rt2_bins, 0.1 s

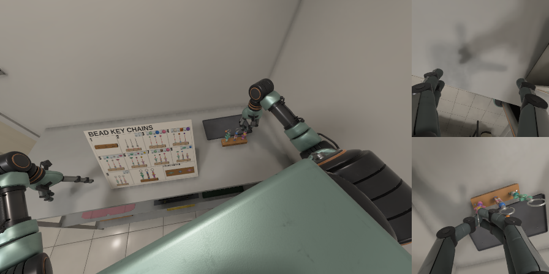R 436 -426 925, 0 0 -100, 53 84 0, 0, tips 0 -5 144, 12 4 146, -12 6 146. L 523 420 875, 0 0 -100, 0 -100 0, 126, tips 0 75 145, 12 -74 147, -12 -74 147. Base. Camera 119 -32 1486, 52 -26 -81, -44 -90 0

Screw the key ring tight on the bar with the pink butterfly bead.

0 128 127 128 128 128 85 255 128 128 128 128 128 128 128 128 128 128 128 128 128 128 128 0 128 128 128 128 128 128 128 128 128 128 128 128
